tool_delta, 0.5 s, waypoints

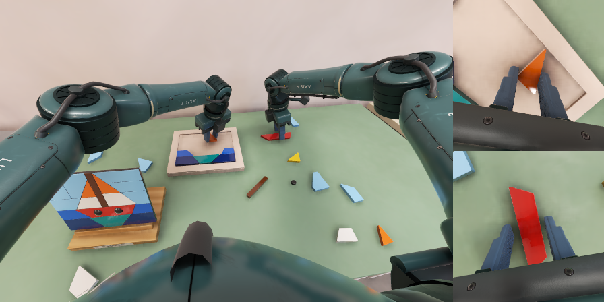R 208 434 524, 25 97 4, 14 0 -99, 42. L -57 421 484, -16 97 20, 78 -1 63, 27. Base. Head -8 46. Camera 460, 0 72 70, 100 0 0

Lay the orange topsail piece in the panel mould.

R498500506500500500478 L499500504500500500515 B500500500
